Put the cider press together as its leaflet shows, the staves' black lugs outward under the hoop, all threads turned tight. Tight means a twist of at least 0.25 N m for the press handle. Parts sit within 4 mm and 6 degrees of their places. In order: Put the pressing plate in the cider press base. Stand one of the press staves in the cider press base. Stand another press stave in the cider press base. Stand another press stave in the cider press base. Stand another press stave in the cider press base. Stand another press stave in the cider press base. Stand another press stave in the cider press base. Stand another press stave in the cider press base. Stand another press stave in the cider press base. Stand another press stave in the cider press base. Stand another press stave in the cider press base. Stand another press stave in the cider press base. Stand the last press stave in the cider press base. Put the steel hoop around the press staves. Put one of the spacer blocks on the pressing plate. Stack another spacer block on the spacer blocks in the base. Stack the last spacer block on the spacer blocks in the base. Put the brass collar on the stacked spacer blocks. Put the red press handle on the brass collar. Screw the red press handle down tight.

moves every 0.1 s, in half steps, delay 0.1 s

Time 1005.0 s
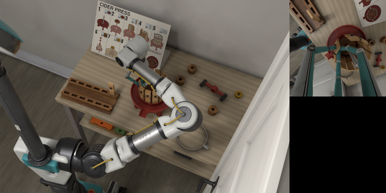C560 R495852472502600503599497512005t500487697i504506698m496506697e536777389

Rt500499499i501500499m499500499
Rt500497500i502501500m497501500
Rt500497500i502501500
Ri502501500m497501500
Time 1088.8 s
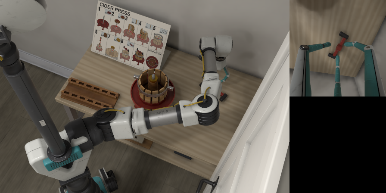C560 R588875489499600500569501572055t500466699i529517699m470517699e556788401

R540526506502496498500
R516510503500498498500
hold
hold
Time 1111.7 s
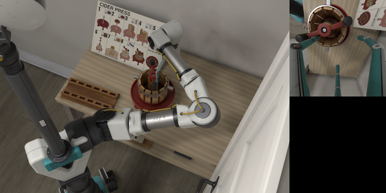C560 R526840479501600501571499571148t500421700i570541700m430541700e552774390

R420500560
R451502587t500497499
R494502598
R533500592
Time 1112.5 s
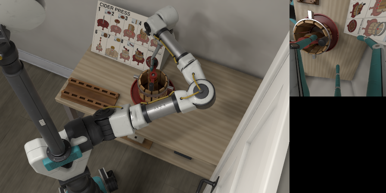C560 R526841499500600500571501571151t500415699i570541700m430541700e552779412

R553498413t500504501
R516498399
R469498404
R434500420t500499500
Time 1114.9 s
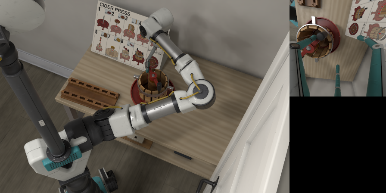C560 R518842497500600500571500571151t500416699i570541700m430541700e552778412

R516496505t500510502
hold
Rt500514503
Rt500515503
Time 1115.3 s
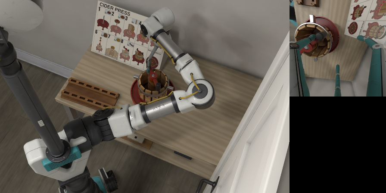C560 R520842498500600500571500570153t500412698i570541700m430541700e552778412

Rt500516503
Rt500518503
R506496500t500519504
R498496496t500519504
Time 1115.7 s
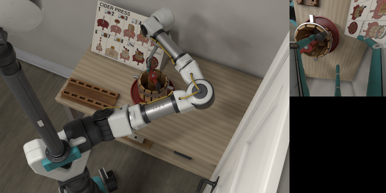C560 R520842498500600500571500570153t500413698i570541700m430541700e552778412

R487496489t500520504
R479494479t500520503
R473488474
R479462477
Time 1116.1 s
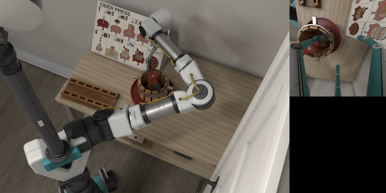C560 R517841496500600500571500570144t500425701i570541700m430541700e552778411

R485432483t500505501
R485398479t500499500e494482502
R480378471t500492499e481442489
R467374454t500488498e462398462
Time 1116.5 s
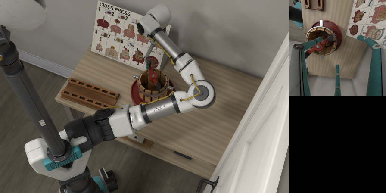C560 R515830493500600501571499571140t500432702i570541700m430541700e552776410

R453384439t500490498e455388447
R449408439t500494499e463418452
R459432450
R476460469
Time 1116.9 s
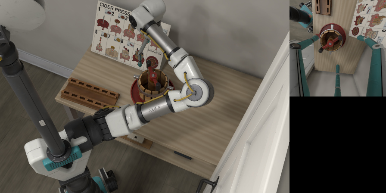C560 R508812484501600501571499571149t500419700i570541700m430541700e545759403

hold
hold
hold
hold
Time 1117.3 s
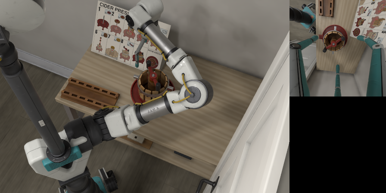C560 R506808482500600500571500571149t500419700i570541700m430541700e544757400

hold
hold
hold
hold
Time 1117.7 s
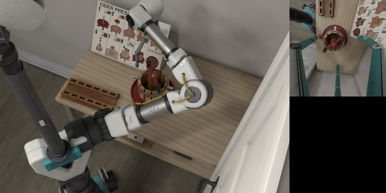C560 R506808482500600500571500571149t500419700i570541700m430541700e544757400

hold
hold
hold
hold
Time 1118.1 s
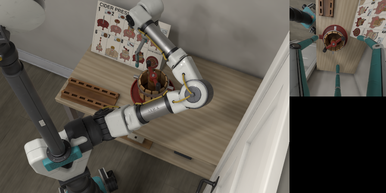C560 R506809482500600500571500571149t500419700i570541700m430541700e544757400

done
